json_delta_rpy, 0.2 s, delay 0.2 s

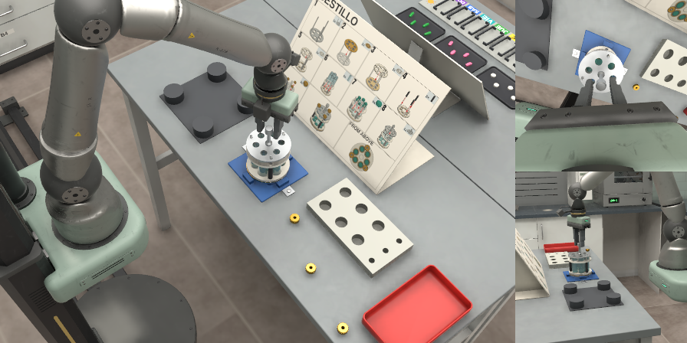R 449 -103 1000, 0 0 -100, 43 -90 0, 30. Base. Camera -67 -767 2004, 35 47 -81, 81 -59 0

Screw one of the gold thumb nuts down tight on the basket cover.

{"arm": {"position": {"x": -0.6, "y": -0.1, "z": 13.0}}}
